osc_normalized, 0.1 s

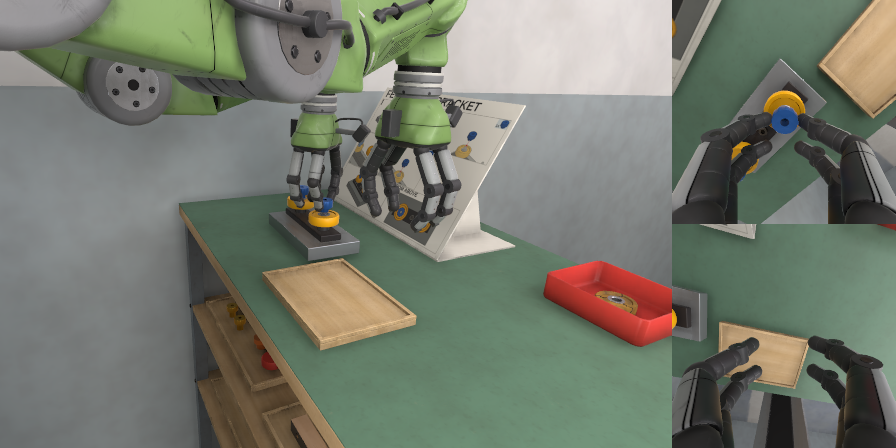R 500 -178 136, 0 0 -100, -24 -97 0, 54, tips 18 -35 146, 18 35 146, -18 35 146, -18 -35 146. L 589 35 91, 0 0 -100, -98 -18 0, 26, tips 18 21 146, 18 -21 146, -18 -21 146, -18 21 146. Base. Camera -46 -425 323, 79 51 -33, 56 -83 5

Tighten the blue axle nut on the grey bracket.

[0.000, 0.000, 0.000, 0.000, 0.000, 0.000, 0.13, 0.000, 0.000, 0.000, 0.000, 0.000, 0.000, 0.000, 0.000, 0.000, 0.000, 0.000, 0.000, 0.016, -0.002, 0.000, 0.000, 0.001, -0.162, 0.59, 0.000, 0.000, 0.000, 0.000, -0.022, 0.001, 0.000, 0.006, 0.000, 0.000, 0.000, 0.000, 0.000, 0.000, 0.000]
